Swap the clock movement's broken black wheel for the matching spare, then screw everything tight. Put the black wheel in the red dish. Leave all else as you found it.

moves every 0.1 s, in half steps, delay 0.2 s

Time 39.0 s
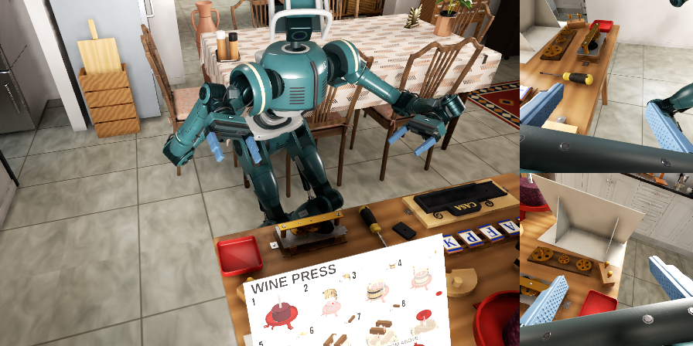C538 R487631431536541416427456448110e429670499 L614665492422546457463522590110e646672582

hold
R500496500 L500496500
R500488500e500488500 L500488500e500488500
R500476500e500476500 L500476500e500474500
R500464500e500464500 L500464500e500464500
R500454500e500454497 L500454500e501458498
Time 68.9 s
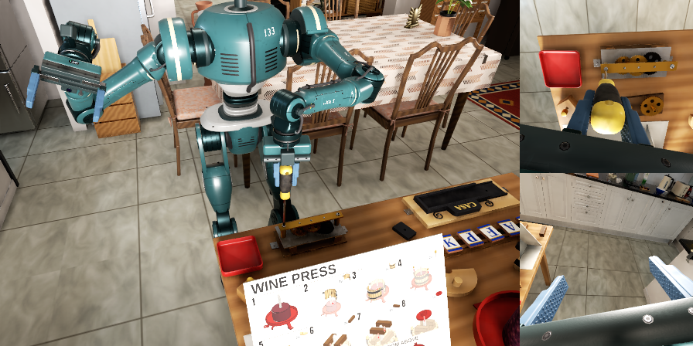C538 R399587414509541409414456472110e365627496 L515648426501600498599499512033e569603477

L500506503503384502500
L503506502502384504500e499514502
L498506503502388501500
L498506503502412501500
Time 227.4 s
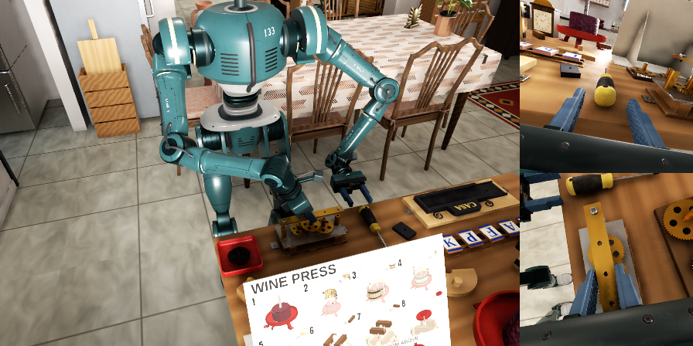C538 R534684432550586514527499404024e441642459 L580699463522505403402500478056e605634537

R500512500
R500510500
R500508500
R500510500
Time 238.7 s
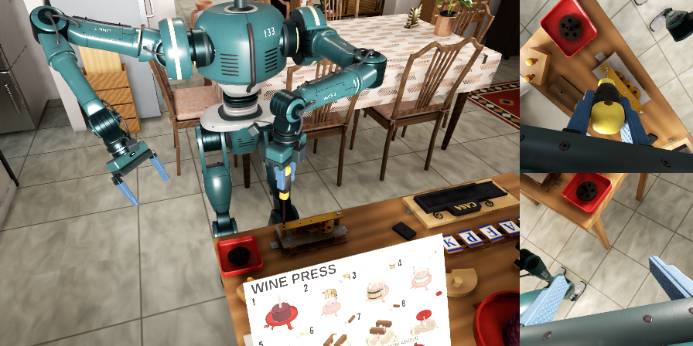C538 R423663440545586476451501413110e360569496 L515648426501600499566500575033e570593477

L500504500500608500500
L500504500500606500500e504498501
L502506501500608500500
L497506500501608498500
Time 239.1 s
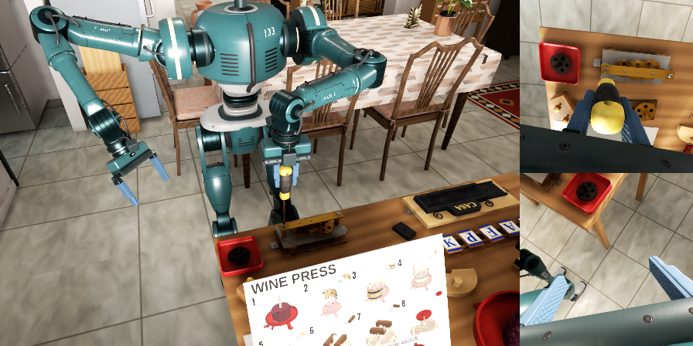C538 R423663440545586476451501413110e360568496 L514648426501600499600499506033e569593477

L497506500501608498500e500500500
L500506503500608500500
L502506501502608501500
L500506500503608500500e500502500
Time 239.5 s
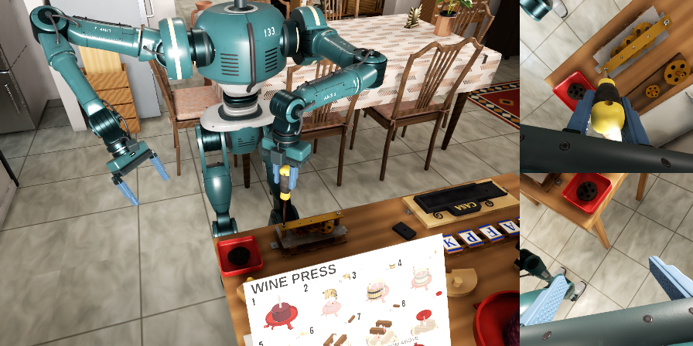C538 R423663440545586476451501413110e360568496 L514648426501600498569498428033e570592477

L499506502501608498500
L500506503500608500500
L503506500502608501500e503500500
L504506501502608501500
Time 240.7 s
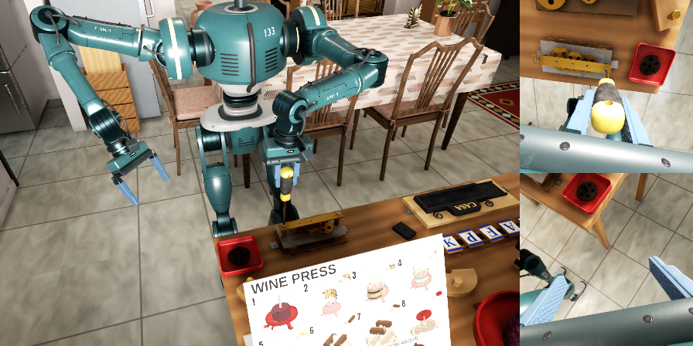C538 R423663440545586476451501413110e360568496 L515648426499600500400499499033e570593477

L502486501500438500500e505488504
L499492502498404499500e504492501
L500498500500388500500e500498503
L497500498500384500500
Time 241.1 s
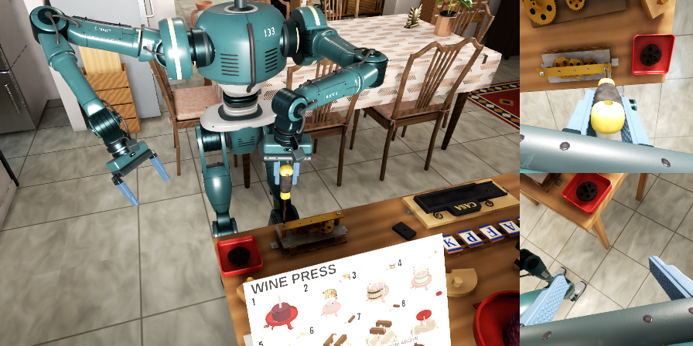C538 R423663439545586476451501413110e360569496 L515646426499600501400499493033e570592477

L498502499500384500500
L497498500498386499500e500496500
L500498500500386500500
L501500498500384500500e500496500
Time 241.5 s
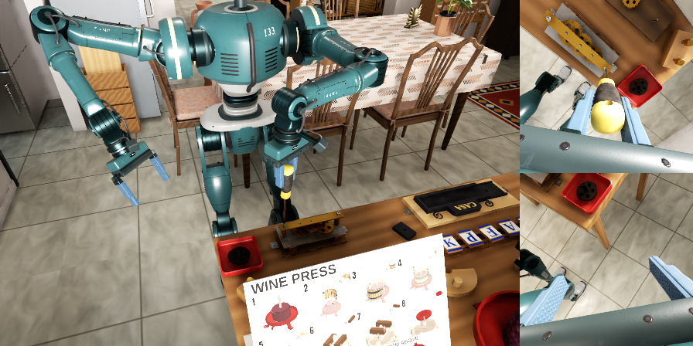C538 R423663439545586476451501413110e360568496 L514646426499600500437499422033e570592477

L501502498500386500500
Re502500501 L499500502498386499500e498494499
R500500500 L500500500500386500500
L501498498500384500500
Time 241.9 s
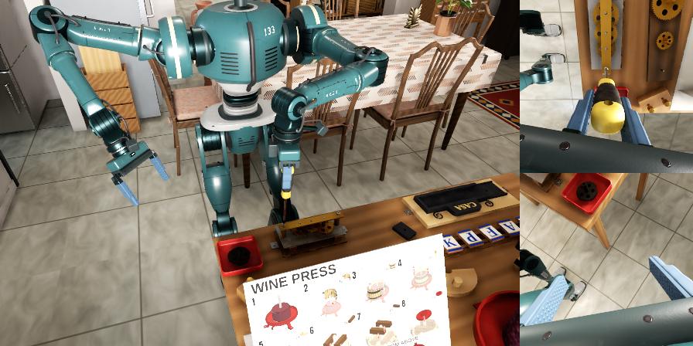C538 R423663439545586476451501413110e360568496 L514646426499600499515499401033e570591477

L501498498500386500500e497498498
L500500500500386500500
L501500498500386500500e497496500
L503502500500384500500
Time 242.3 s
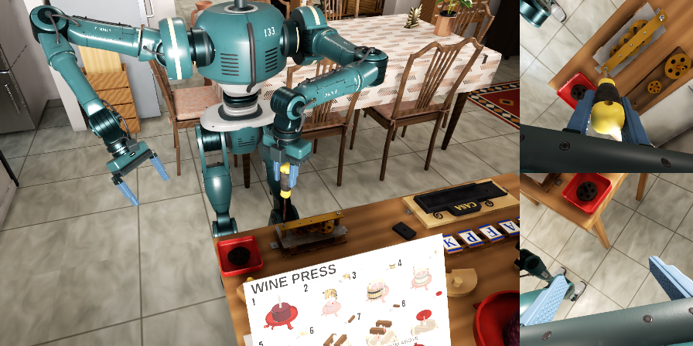C538 R423663439545586476451501413110e360568496 L514646426501600499583499444033e570591477

L499498502498386499500
L499496502498384499500e498496499
L500500500500386500500
Re501498498 L501500498500386500500e500496500
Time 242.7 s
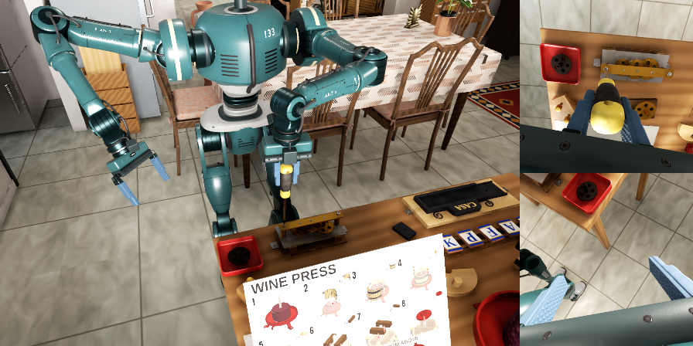C538 R423663439545586476451501413110e360568496 L515646426501600499597499524033e569591477

L502502501500386500500
L499498502498390499500
L500500500500416500500
L500506500500450500500
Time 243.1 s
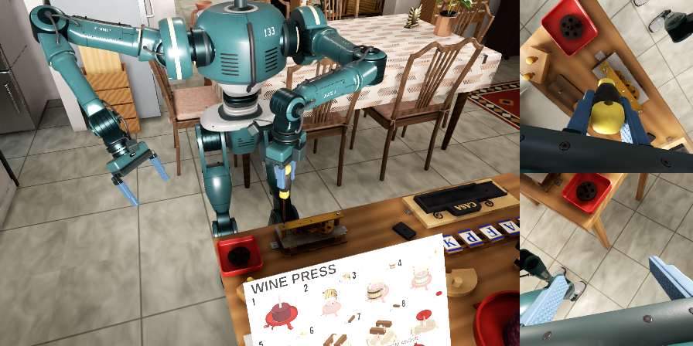C538 R423664439545586476451501413110e360568496 L515646426501600500548499587033e569590476

L502508501500478500500e503496502
L502508501
L500506500500512500500
L500508500500524500500
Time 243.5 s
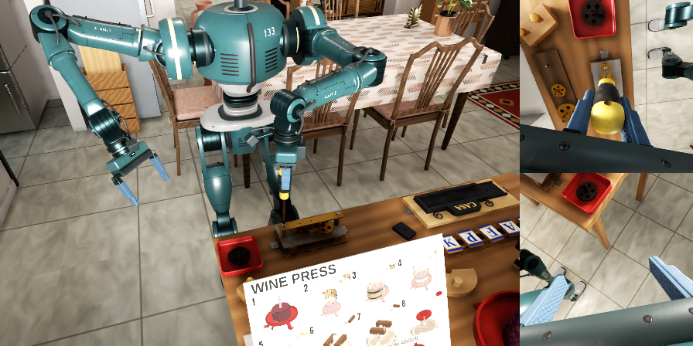C538 R423663439545586476451501413110e360568496 L515647426501600501508499600033e569591476

L502508501500520500500
hold
hold
hold
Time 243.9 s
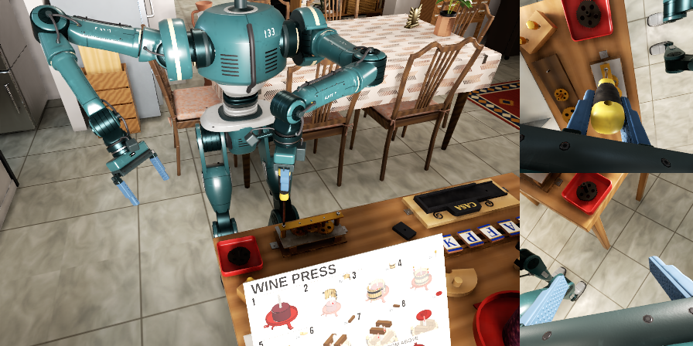C538 R423663440545586476451501413110e360568496 L515648426501600500518500598033e569591477

L498506499501516498500
L498506499501536498500
L500506500500568500500
L501506498502598501500
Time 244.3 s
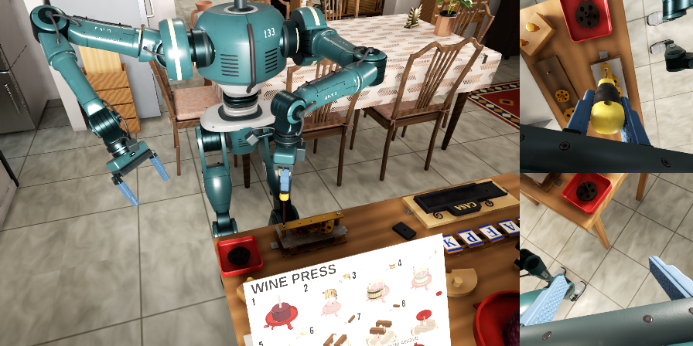C538 R423663440545586476451501413110e360568496 L515648426501600500523499597033e569591477

L501506498502614501500e503498502
L499506502500616500500
L499506502500616500500
L501506498502616501500
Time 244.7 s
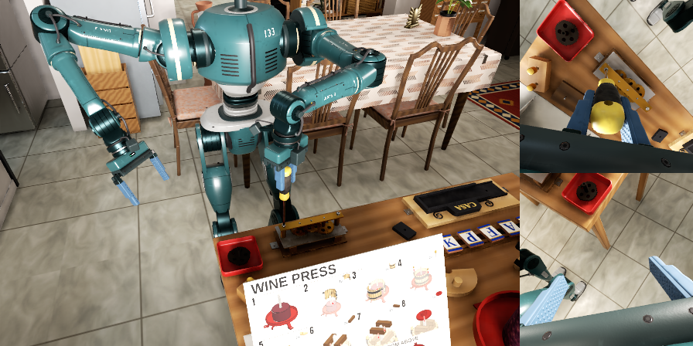C538 R423663440545586476451501413110e360568496 L515648426501600500575499566033e569591476

L501506498502616501500e503502500
Re498504503 L499506502500616500500
L499506502500616500500
L497506500501616498500e500504500
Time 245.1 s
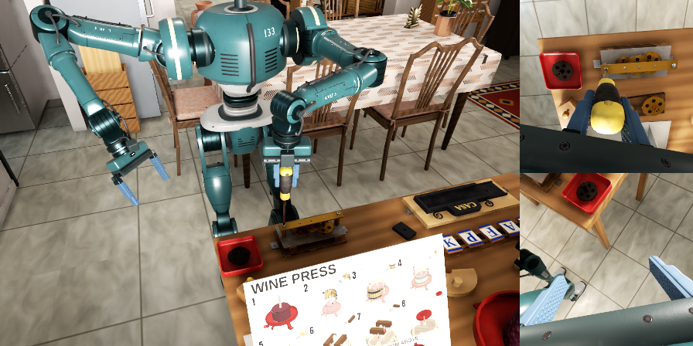C538 R423663440545586476451501413110e360568496 L515648426501600499599499489033e570592477

L498506499503616500500
L500506500502618501500e503500500
L500506500502616501500
L499506504500616500500
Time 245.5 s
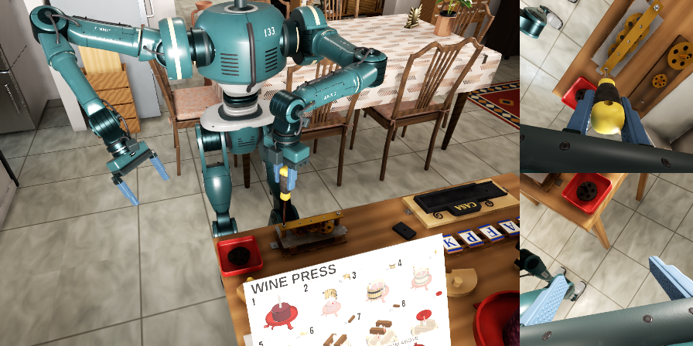C538 R423663440545586476451501413110e360568496 L514648426500600499558499419033e569592477

L500506503500616500500e504504501
L502506501502616501500
L502506501502616501500e501502498
L500506503500618500500
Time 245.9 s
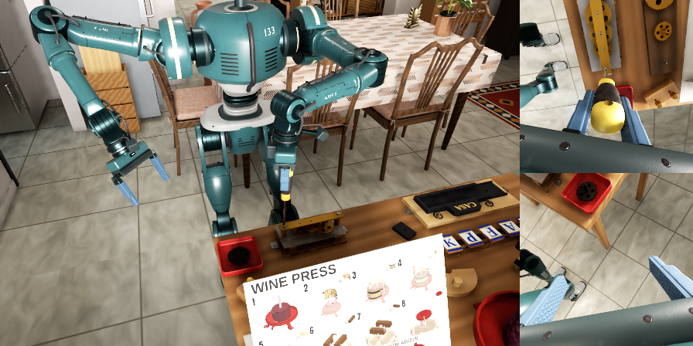C538 R423663440545586476451501413110e360568496 L514648426500600498480498402033e570592477

L500506503500618500500
L503506500502618501500e500502497
L501506498503616500500
L502504501500606500500
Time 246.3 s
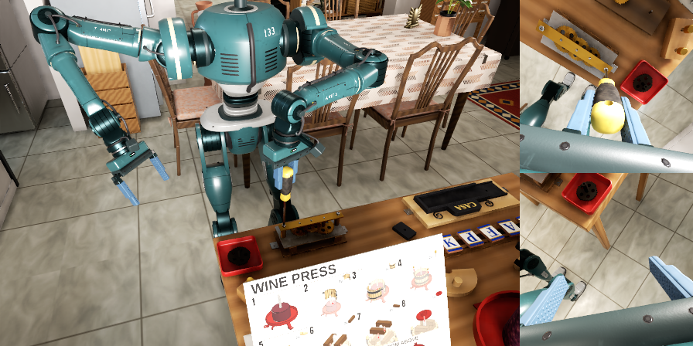C538 R423663440545586476451501413110e360569496 L514648426499600499414499449033e570592477

L502496501500556500500
L500488503500494500500
L499486502500438500500e500486500
L500492500500404500500e502486501
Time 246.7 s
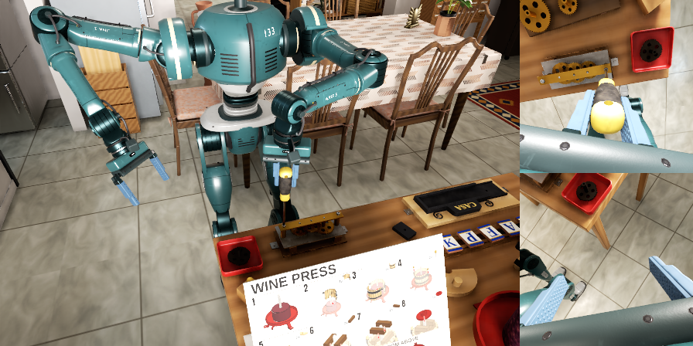C538 R423663439545586476451501413110e360569496 L515648426499600500401499513033e570592477

L500498497500388500500
L498500499500386500500
L498500499500386500500
L500500500500386500500
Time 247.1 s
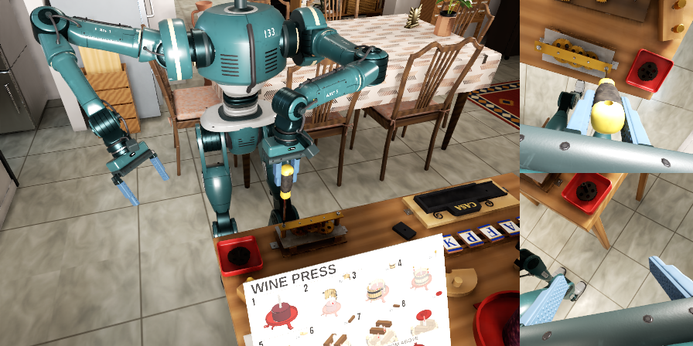C538 R423663439545586476451501413110e360569497 L514646426499600500411499455033e570590477

L501500498500386500500e500492500
L501500498500384500500
L501498498500386500500
L500500500500386500500
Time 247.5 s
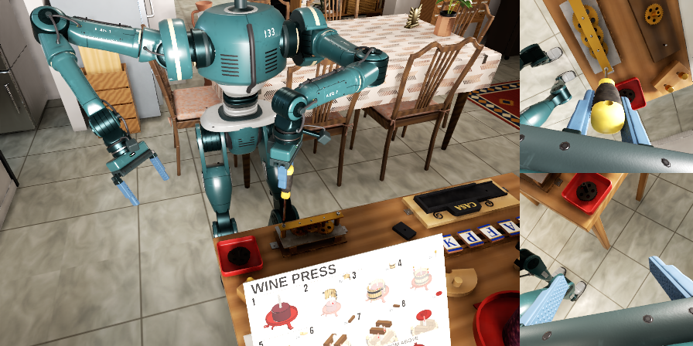C538 R423663439545586476451501413110e360569496 L514646426499600499483499401033e570590477

L498500499501386498500
L498500499501386498500e494494498
L499500502498386499500
L500498500498384499500
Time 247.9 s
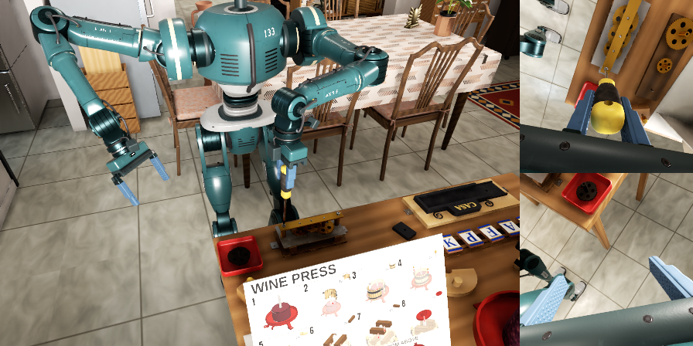C538 R423663439545586476451501413110e360569496 L514646426500600499553499415033e570591477

L501500498500386500500e498500499
Re500500500 L501500498500386500500
L501500498500384500500e499492502
L502500501500384500500
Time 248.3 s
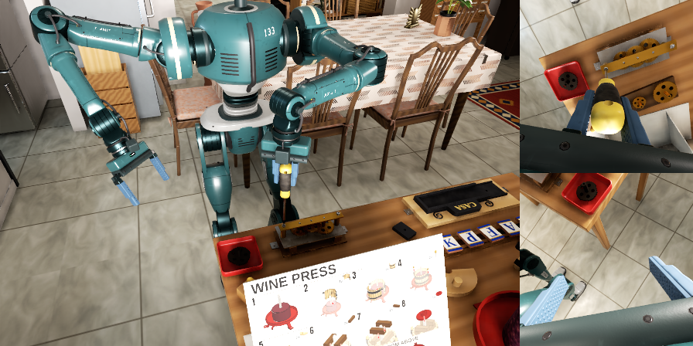C538 R423663440545586476451501413110e360568496 L514646426501600499598499482033e569590477

L502494501498384499500
L499498504498386499500
L502502501500386500500
L500502500500390500500e502496501
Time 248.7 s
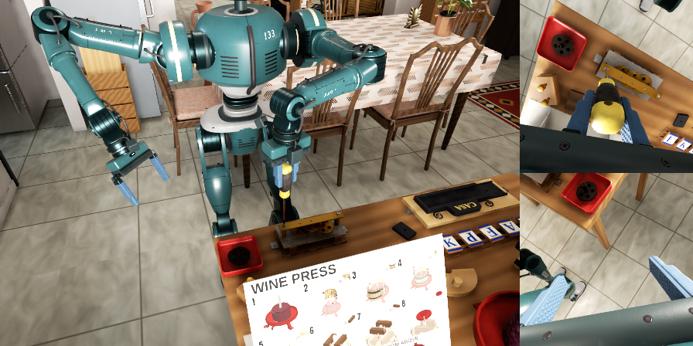C538 R423663439545586476451501413110e360569497 L515646426501600500580499561033e569589477

L500502500500416500500
L500506500500450500500
L500510500500478500500
L500506500
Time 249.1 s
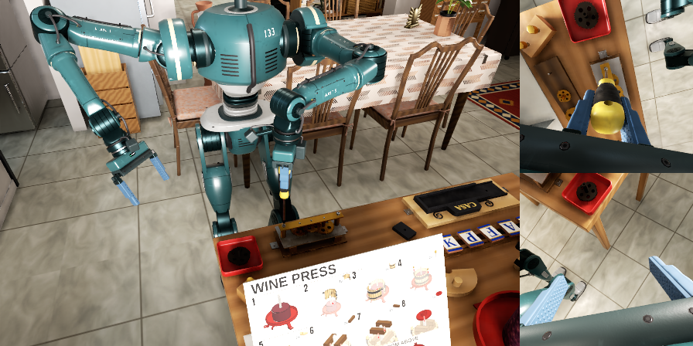C538 R423663439545586476451501413110e360568496 L515646426501600501518499598033e569589477

L500508500500512500500
L500508500500524500500
L500506500500520500500
hold
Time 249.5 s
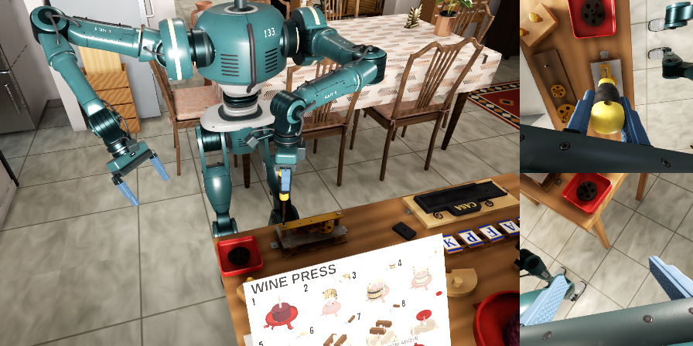C538 R423663439545586476451501413110e360569496 L515648426501600501511499599033e569590476

L500506500
hold
L500506500500504500500
L500506500500516500500
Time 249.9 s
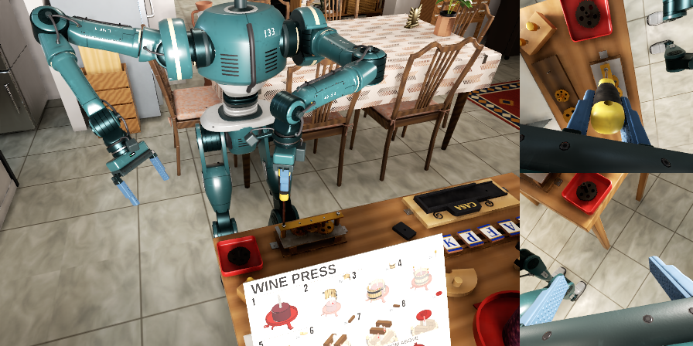C538 R423663440545586476451501413110e360569496 L515648426501600500519499598033e569590476

L500506500500534500500
L500506500500568500500
L499506502500598500500e502498501
L501506498502614501500
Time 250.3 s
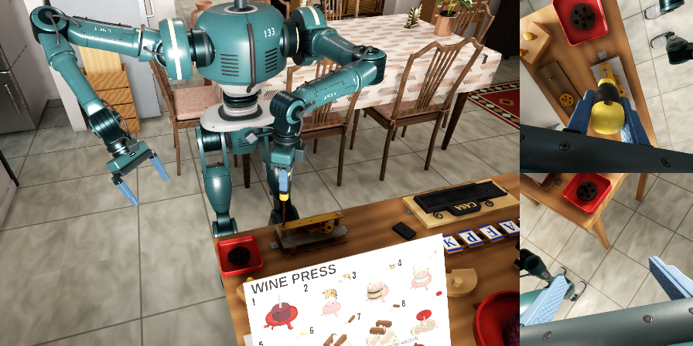C538 R423663440545586476451501413110e360569496 L515648426501600500536499593033e569590476

L501506498502616501500
L501506498502616501500e501506498
L499506502500616500500
L499506502500618500500
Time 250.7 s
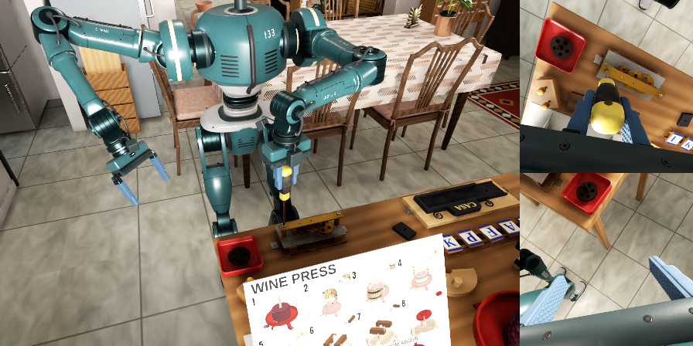C538 R423663440545586476451501413110e360569497 L515648426501600499592499540033e569591477

L499506502500616500500e498500499
L497506498503614500500
L498508499503616500500
L499508502500616500500
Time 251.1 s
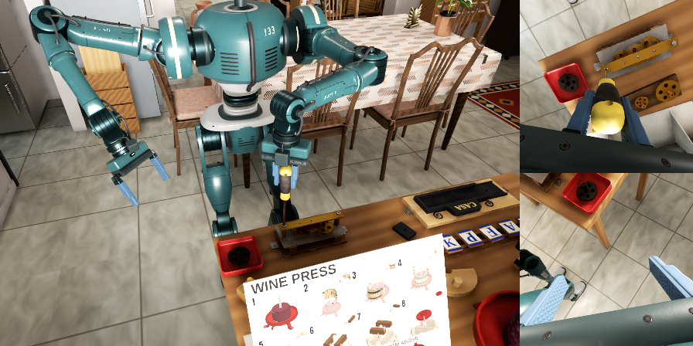C538 R423663440545586476451501413110e360568496 L514648426501600498586499450033e569590477

L502508501500616503500e505500504
L500508500502616501500
L500508503500616500500
L499508502500614500500
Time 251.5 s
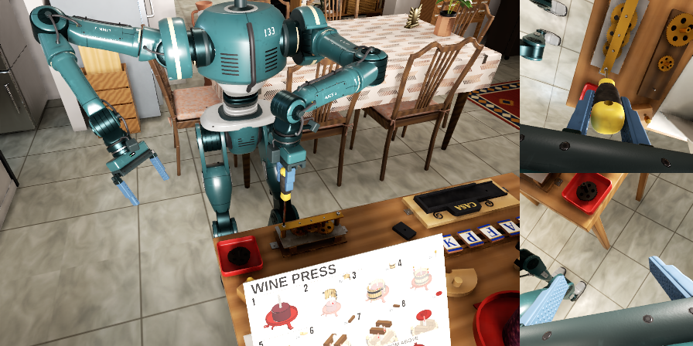C538 R423663440545586476451501413110e360568496 L514648426499600499530499405033e570591477

L502508501502616501500e503502502
L502508501502616501500
L500508500502616501500
L500508503500616500500
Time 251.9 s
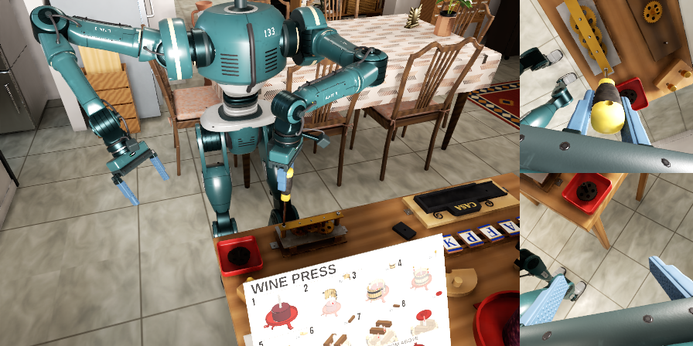C538 R423663440545586476451501413110e360569496 L514648426499600499451499413033e570591477

L500508503500614500500e500502500
L502508501502616501500e498498499
L498506499503606500500
L503498500502554501500
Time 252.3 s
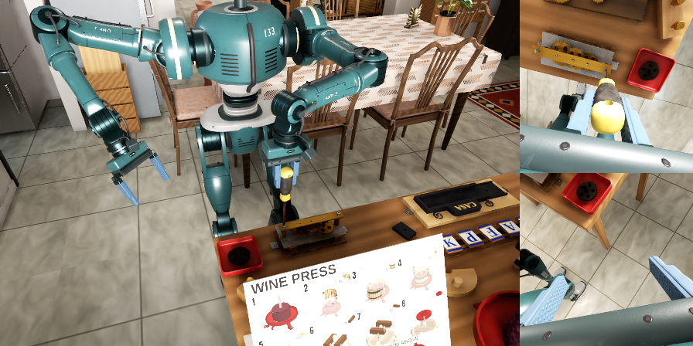C538 R423663440545586476451501413110e360568496 L514648426499600500401499488033e570591477

L501488498502492501500
L499486502500438500500
L498492503498404499500
L497498500498388499500e500496500
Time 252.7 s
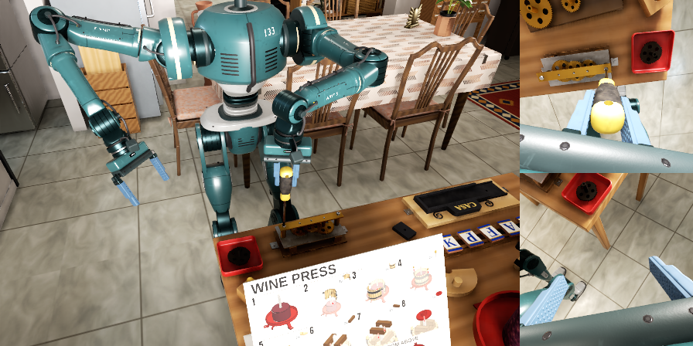C538 R423663439545586476451501413110e360568496 L514647426499600501400499493033e570591477

L500500497500386500500
L498500499500384500500e498494499
L500500500500386500500
L501498498500386500500
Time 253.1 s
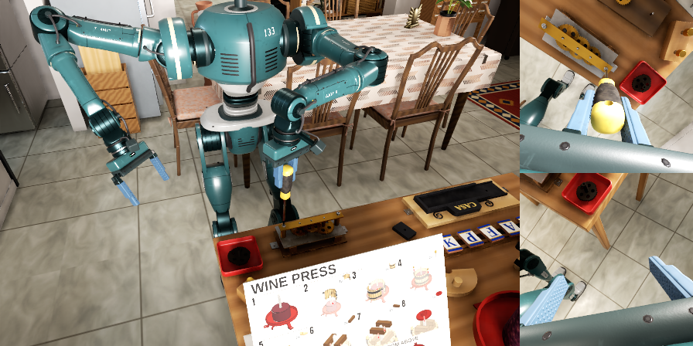C538 R423663439545586476451501413110e360568496 L514647426499600500437499423033e570591477

L501500498500384500500e498498499
L501500498500384500500
L497500500498384499500e497490500
L499500502498386499500
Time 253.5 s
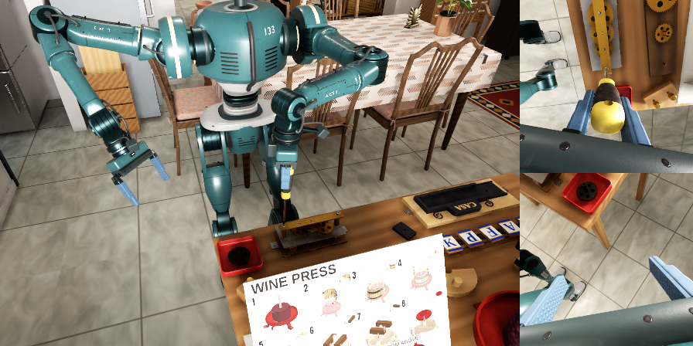C538 R423663439545586476451501413110e360568496 L514647426499600499504499400033e570590477

L500498500500386500500
L501496498500386500500
L501500498500384500500e495498496
L501500498500386500500
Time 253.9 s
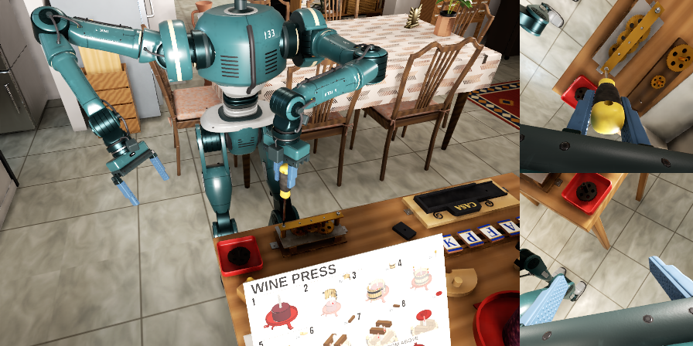C538 R423663439545586476451501413110e360569497 L514646426500600498576499436033e570589477

L501500498500384500500e497492500
L502504501500384500500
L499498502498386499500
L499496502498386499500
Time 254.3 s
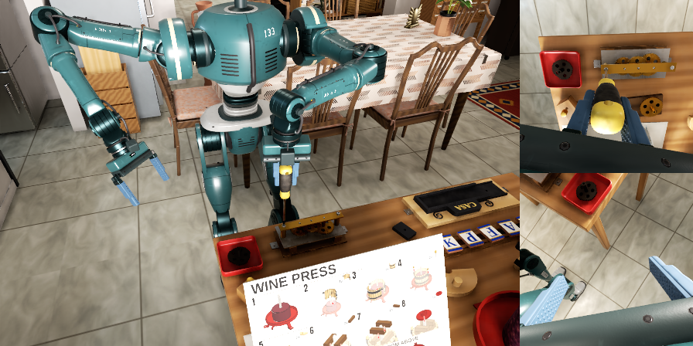C538 R423664439545586476451501413110e360569496 L514647426501600499599499513033e569589477

L501500498500384500500e500496500
L501500498500384500500
L502502501500392500500
L499504504498418499500
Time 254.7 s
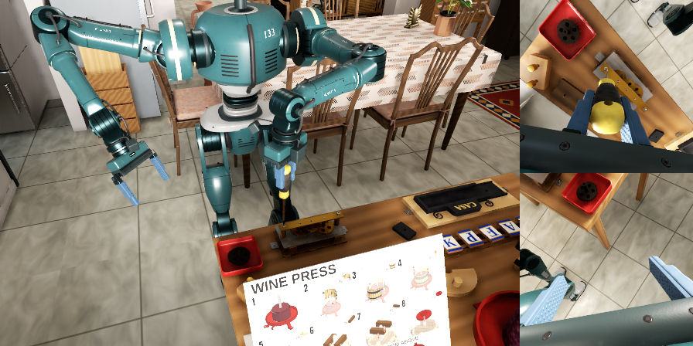C538 R423663439545586476451501413110e360569497 L515646426501600500557499582033e569588476

L499504502498448499500
L500506500500478500500
L501508498
L500508500500512500500e500500500
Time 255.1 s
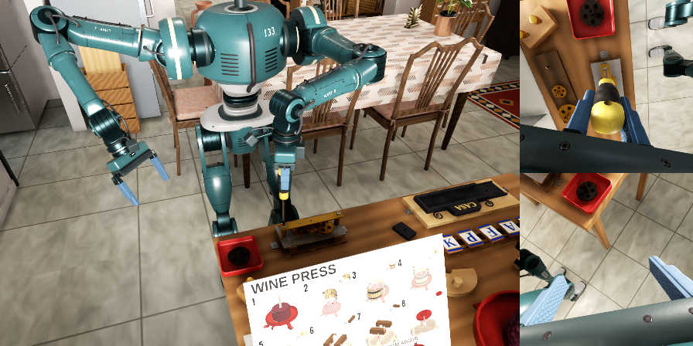C538 R423663440545586476451501413110e360568496 L514647426501600500509499600033e569589476

L499508502500524500500e498500499
L499506502500520500500
hold
hold
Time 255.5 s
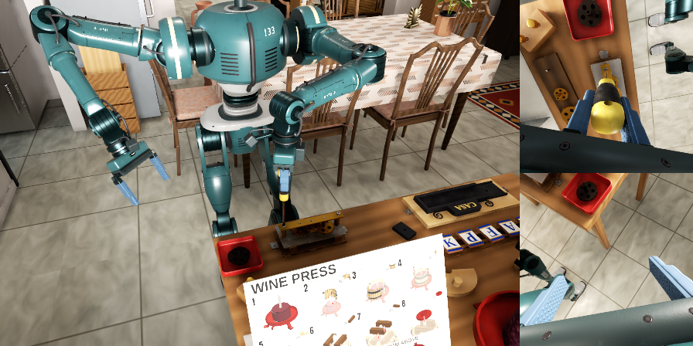C538 R423663440545586476451501413110e360568496 L514648426502600500518500598033e569589476

L500506500502516501500
L500506500502536501500
L500506500502570501500
L500506500502598501500e503500502
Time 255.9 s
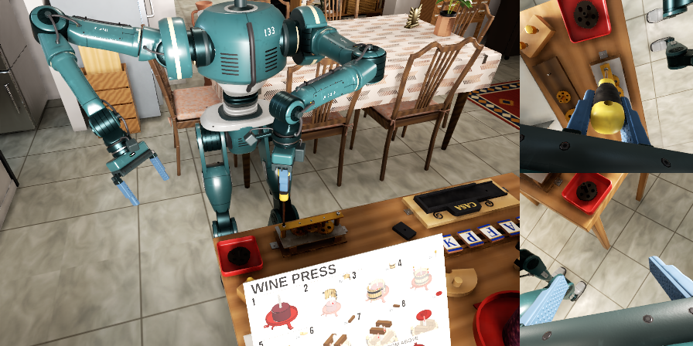C538 R423663440545586476451501413110e360568496 L514648426502600500526499596033e569589476

L500506500502614501500
L500506500502618501500
L500506500502618501500e503502502
L500506500502616501500
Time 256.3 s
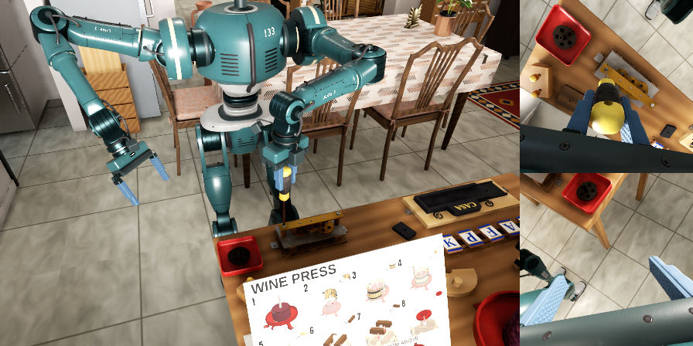C538 R423663440545586476451501413110e360569496 L514648426502600499582499557033e569589476

L499508502500616500500
L499508502500618500500e503504500
L500508500502618501500e503504500
L500508500502618501500e502504501
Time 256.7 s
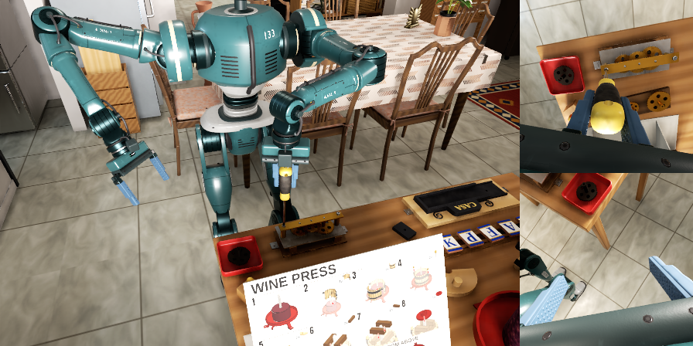C538 R423663440545586476451501413110e360569497 L514648426501600498598499479033e569590477

L499508502500618500500e503508500
L499508502500616500500e502506501
L500508500502616501500e502502501
L500508500502618501500e502504501
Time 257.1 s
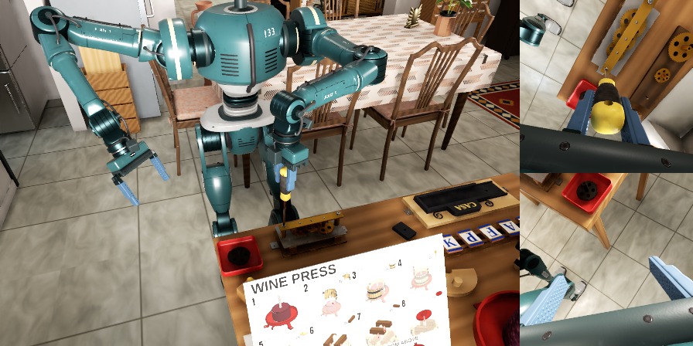C538 R423663440545586476451501413110e360569496 L514648426500600498550498413033e570590477

L498508503500616500500
L498508503500616500500
L500508500502616501500
L502508501502618501500e503506500
